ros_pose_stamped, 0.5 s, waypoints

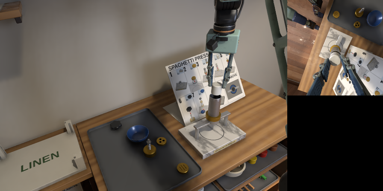R 472 -219 285, 1 -1 -100, 79 61 0, 35. Base. Camera 1 288 679, 76 -33 -55, -46 -88 -10
pose: {position: {x: 0.4721, y: -0.2190, z: 0.2849}, orientation: {x: 0.441, y: 0.898, z: -0.002, w: 0.005}}
gripper: {position: 0.0355}
base: {forward: 0.0000, left: 0.0000, turn_left: 0.000}

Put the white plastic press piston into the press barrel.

pose: {position: {x: 0.4745, y: -0.2201, z: 0.2757}, orientation: {x: 0.441, y: 0.898, z: -0.002, w: 0.005}}
gripper: {position: 0.0298}
base: {forward: 0.0000, left: 0.0001, turn_left: 0.001}
